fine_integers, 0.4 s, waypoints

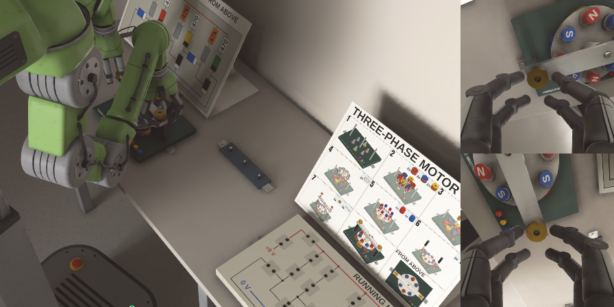R 393 -97 898, 0 -1 -100, 85 -52 1, 34, tips 18 -25 147, 18 25 147, -18 19 145, -18 -18 145. L 433 118 895, 0 0 -100, -54 -84 0, 36, tips 19 26 147, 18 -25 147, -18 -17 144, -18 18 144. Base. Camera -352 -910 2005, 52 41 -75, 62 -78 0
39262,-9706,89767,27362,15316,3,3431,1809,-2548,14707,1842,2483,14653,-1842,1898,14490,-1842,-1809,14482,43310,11772,89543,30155,-8762,73,3556,1913,2619,14687,1842,-2538,14657,-1842,-1709,14440,-1842,1816,14449,0,0,0

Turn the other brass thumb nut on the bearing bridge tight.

39509,-9845,89701,26040,17481,-6,3416,1810,-2469,14693,1842,2575,14649,-1842,2477,14640,-1842,-2502,14669,43200,11530,89610,30780,-6224,59,3438,1815,2479,14686,1842,-2621,14652,-1842,-2390,14673,-1842,2383,14635,-4,-10,-3
